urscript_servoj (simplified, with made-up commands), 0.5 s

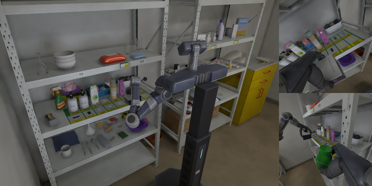R joints 73 41 -58 109 103 -91 -2, 366 -152 161, -33 64 -69, 75 62 22, 29, tips 16 26 124, 23 70 125, 6 69 125, -10 43 56, -22 42 51. L joints 86 62 -59 129 72 -94 31, 378 280 161, 0 -18 -98, -100 0 0, 76, tips 15 -2 124, 24 -94 125, 6 -93 126, -10 -42 60, -22 -40 55. Torso joints 748. Base. Camera -834 1000 942, 74 -48 -47, -54 -84 0
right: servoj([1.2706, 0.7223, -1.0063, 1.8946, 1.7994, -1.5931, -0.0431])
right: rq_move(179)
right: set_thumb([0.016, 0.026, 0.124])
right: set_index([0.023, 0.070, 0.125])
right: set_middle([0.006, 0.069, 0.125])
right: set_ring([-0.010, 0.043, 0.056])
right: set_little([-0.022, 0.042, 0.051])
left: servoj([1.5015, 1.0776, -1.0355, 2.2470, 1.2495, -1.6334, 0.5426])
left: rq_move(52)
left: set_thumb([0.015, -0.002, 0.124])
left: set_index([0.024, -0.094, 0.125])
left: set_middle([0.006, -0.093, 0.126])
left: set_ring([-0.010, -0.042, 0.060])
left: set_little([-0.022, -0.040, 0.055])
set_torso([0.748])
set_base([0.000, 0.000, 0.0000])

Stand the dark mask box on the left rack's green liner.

right: servoj([1.2704, 0.7236, -1.0054, 1.8929, 1.8012, -1.5934, -0.0435])
right: rq_move(218)
right: set_thumb([0.019, 0.050, 0.116])
right: set_index([0.022, 0.056, 0.121])
right: set_middle([0.006, 0.059, 0.122])
right: set_little([-0.021, 0.042, 0.051])
left: servoj([1.4995, 1.0792, -1.0348, 2.2469, 1.2496, -1.6339, 0.5445])
left: rq_move(92)
left: set_thumb([0.015, -0.007, 0.125])
left: set_index([0.024, -0.090, 0.126])
left: set_middle([0.006, -0.090, 0.125])
left: set_little([-0.021, -0.041, 0.054])
set_base([-0.003, 0.142, 0.0016])
